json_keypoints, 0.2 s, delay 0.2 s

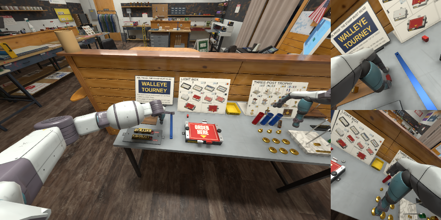R 620 -559 292, 0 0 -100, 100 0 0, 119, tips 21 -14 152, 30 130 154, 6 130 155. L 725 112 42, 0 0 -100, -99 -10 0, 17, tips 21 -32 153, 23 -84 155, 9 -55 93. Base. Head 7 42. Camera 135 10 688, 74 9 -67, 12 -99 0
{"right": {"points": [619.9, -559.4, 411.9, 550.4, -559.3, 291.9, 689.4, -559.4, 291.9], "thumb": [21.3, -13.6, 151.9], "index": [29.9, 129.6, 153.6], "middle": [5.8, 130.3, 154.5]}, "left": {"points": [726.0, 112.6, 162.1, 707.2, 110.4, 42.2, 743.8, 114.2, 42.0], "thumb": [21.2, -32.3, 152.9], "index": [22.8, -84.2, 155.0], "middle": [8.7, -54.6, 93.0]}, "base": [0.0, 0.0, 0.000], "head": [0.123, 0.733]}

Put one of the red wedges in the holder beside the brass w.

{"right": {"points": [619.6, -559.1, 412.1, 550.1, -559.1, 292.1, 689.1, -559.1, 292.1], "thumb": [21.2, -13.5, 151.9], "index": [30.0, 129.5, 153.6], "middle": [5.7, 130.2, 154.5]}, "left": {"points": [726.3, 112.7, 151.0, 707.8, 110.6, 31.1, 744.1, 114.4, 31.0], "thumb": [21.0, -32.9, 153.0], "index": [22.7, -84.1, 155.0], "middle": [8.7, -54.8, 93.1]}, "base": [-0.2, 0.2, 0.000]}
